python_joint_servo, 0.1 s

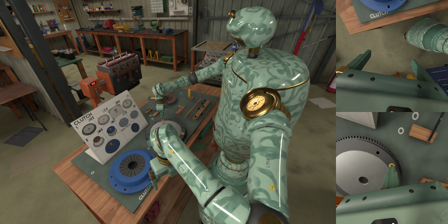R joints 54 32 -60 90 96 -117 83, 482 -187 73, 1 0 -100, 7 -100 0, 0. L joints 48 75 -44 127 124 -121 36, 344 351 207, 0 1 -100, -79 -62 0, 110. Torso joints 417. Base. Camera 266 664 750, 16 -79 -59, -99 -15 -7
right.servo_j([0.946, 0.551, -1.048, 1.564, 1.671, -2.037, 1.444])
right.gripper.move(0.000)
left.servo_j([0.843, 1.316, -0.768, 2.218, 2.164, -2.110, 0.633])
left.gripper.move(0.110)
torso.move(0.417)
base.move(0.000, 0.000, 0.000)

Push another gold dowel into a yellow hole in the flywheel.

right.servo_j([0.938, 0.541, -1.051, 1.540, 1.653, -2.027, 1.427])
left.servo_j([0.847, 1.310, -0.771, 2.213, 2.166, -2.117, 0.637])
